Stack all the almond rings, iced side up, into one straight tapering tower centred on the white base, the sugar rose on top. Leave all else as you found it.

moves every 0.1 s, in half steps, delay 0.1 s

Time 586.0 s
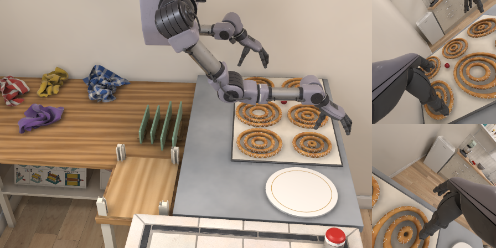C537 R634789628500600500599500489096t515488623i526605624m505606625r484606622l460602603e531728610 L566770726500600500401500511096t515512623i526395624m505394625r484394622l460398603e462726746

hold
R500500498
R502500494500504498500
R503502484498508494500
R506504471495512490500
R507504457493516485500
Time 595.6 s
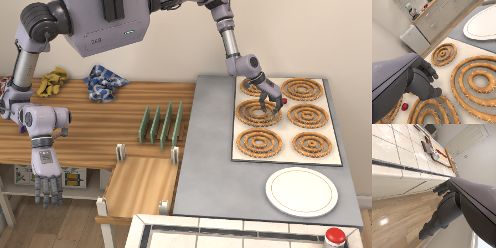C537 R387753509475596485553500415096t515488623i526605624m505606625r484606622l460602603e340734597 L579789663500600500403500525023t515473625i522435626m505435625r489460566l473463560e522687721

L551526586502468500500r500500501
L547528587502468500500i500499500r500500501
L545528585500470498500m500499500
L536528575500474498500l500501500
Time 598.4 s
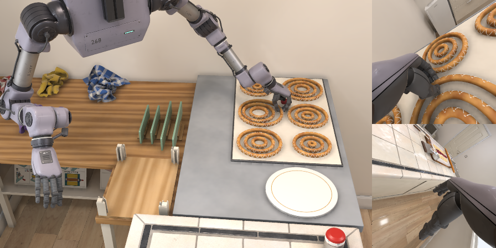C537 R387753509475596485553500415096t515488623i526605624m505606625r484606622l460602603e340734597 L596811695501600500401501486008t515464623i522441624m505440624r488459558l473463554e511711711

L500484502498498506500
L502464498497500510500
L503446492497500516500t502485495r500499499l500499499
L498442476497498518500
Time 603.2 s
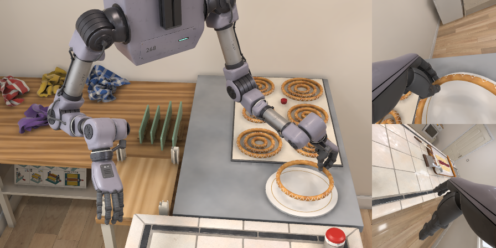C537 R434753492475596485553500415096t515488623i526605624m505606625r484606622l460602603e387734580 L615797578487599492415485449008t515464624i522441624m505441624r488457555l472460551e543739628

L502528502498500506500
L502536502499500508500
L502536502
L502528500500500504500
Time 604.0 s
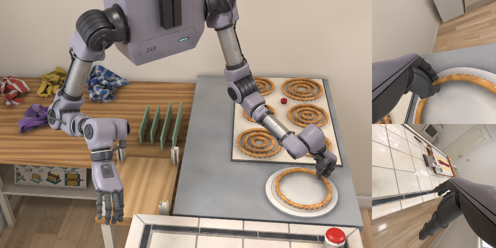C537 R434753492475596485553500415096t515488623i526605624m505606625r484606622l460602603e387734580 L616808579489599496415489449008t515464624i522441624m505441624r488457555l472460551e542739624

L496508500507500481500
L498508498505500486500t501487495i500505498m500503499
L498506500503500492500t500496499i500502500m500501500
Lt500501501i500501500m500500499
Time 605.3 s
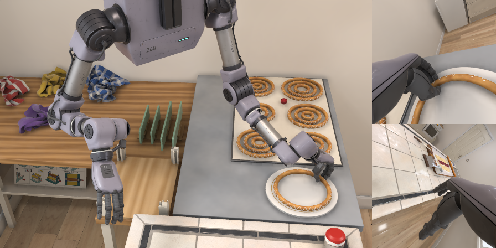C537 R434753492475596485553500415096t515488623i526605624m505606625r484606622l460602603e387734580 L615810579500600500414500449018t515470624i522437625m505436624r488458558l472461553e539739623

Lr500501505l500501504
Lr500501505l500501504
Lr500501504l500501503
L500498500
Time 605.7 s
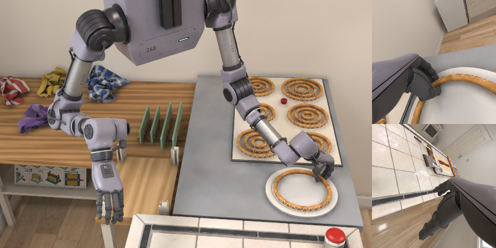C537 R434753492475596485553500415096t515488623i526605624m505606625r484606622l460602603e387734580 L615810579500600500414500449020t515471624i522436625m505435625r489459565l473462558e539739623

L500486500
L500474502t500500501l500500501
L503462510
L504458524
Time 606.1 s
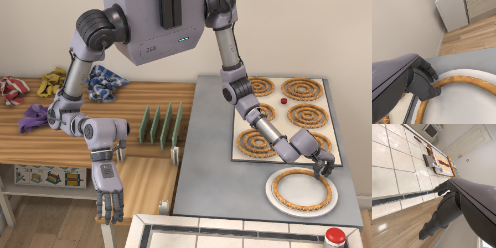C537 R434753492475596485553500415096t515488623i526605624m505606625r484606622l460602603e387734580 L616804579500600500414500449020t515471625i522436625m505435625r489460566l473462559e538740625

L510470549
L514486573
L517496593
L520498603
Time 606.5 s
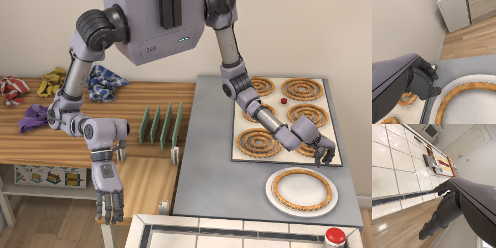C537 R434753492475596485553500415096t515488623i526605624m505606625r484606622l460602603e387734580 L618800591500600500414500449020t515471625i522436625m505435625r489460566l473462560e539741634

L523500609
L523500611
L521500611
L521500609
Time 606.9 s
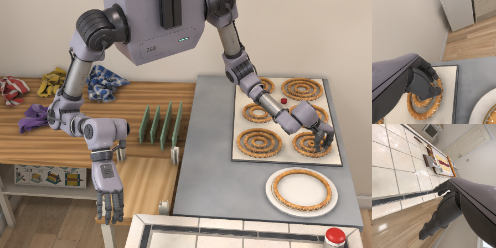C537 R434753492475596485553500415096t515488623i526605624m505606625r484606622l460602603e386734580 L623800618500600500414500449020t515471625i522436625m505435625r489460566l473462560e545736663

L522500607
L522500607
L521500609
L521500609
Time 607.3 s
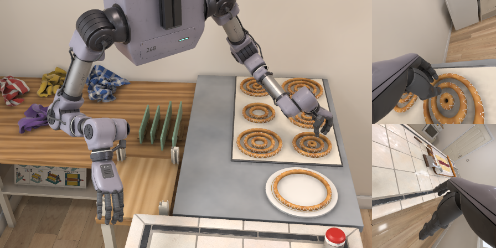C537 R434753492475596485553500415096t515488623i526605624m505606625r484606622l460602603e386734580 L628800641500600500414500449020t515471625i522436625m505435625r489460566l473462560e551723684

L521500609
L521498609
L520500607
L523500609
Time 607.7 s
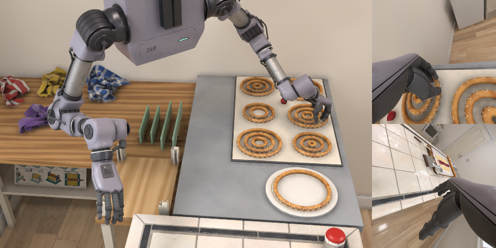C537 R434753492475596485553500415096t515488623i526605624m505606625r484606622l460602603e386734580 L632800665500600500414500449020t515471625i522436625m505435625r489460566l473462560e558707698

L520500607
L521500609
L521500609
L520498605
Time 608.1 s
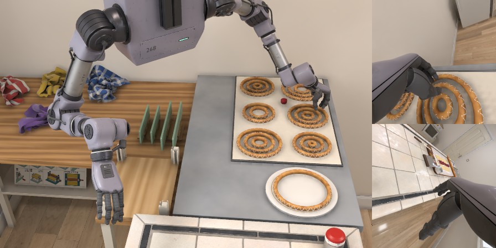C537 R434753492475596485553500415096t515488623i526605624m505606625r484606622l460602603e387734580 L637800686500600500414500449020t515471625i522436625m505435625r489460566l473462560e562697702

L520500601
L517500591
L511500567
L507500542
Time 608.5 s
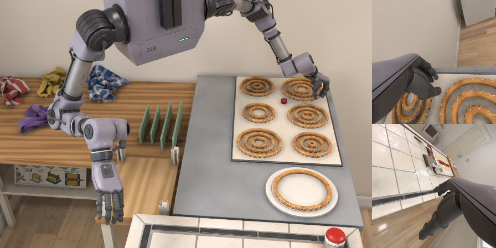C537 R434753492475596485553500415096t515488623i526605624m505606625r484606622l460602603e387734580 L641800706500600500414500449020t515471625i522436625m505435625r489460566l473462560e563693704

L505500518
hold
L500500500
hold
hold
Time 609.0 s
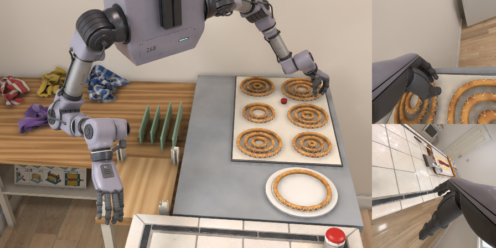C537 R434753492475596485553500415096t515488623i526605624m505606625r484606622l460602603e387734580 L641800710500600500414500449020t515471625i522436625m505435625r489460566l473462560e562694704

hold
B497502500
B489510500
B479521500
B469531500
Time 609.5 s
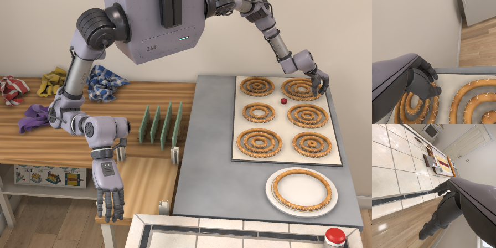C537 R434753495475596485553500415096t515488623i526605624m505606625r484606622l460602603e387734583 L642801713500600500414500449020t515471625i522436625m505435625r489460566l473462560e563694706

B462538500
B459541500
B461539500
B465535500
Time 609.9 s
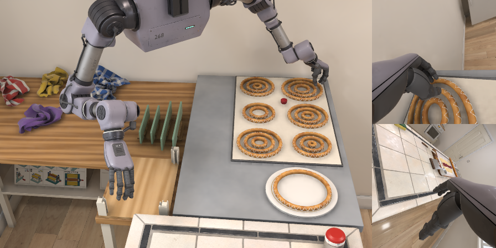C537 R440753518475596485553500415096t515488623i526605624m505606625r484606622l460602603e392734603 L647800737500600500414500449020t515471625i522436625m505435625r489460566l473462560e568694727

B473528500
B482519500
B492508500
hold
